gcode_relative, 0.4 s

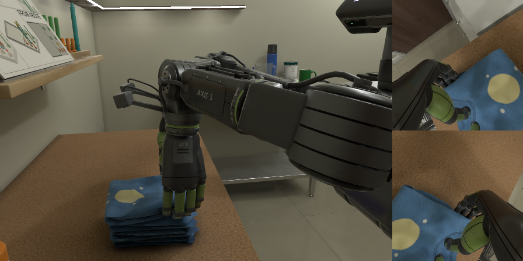R 498 -59 893, 9 52 -85, 1 -85 -52, 53, tips 15 13 125, 21 80 126, 4 81 125, -12 81 122, -28 83 109. L 497 37 896, 12 -52 -85, 1 -85 53, 50, tips 15 -14 124, 21 -79 125, 4 -79 125, -13 -80 121, -28 -82 109. Base. Camera 506 573 1187, -12 -95 -29, -99 13 -2

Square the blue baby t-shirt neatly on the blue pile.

T1 G91 G1 X0.4 Y-5.4 Z0.0 A-0.4 B0.3 C0.0 S53.0
T2 G91 G1 X0.1 Y6.4 Z-1.0 A0.4 B-0.2 C0.0 S50.4
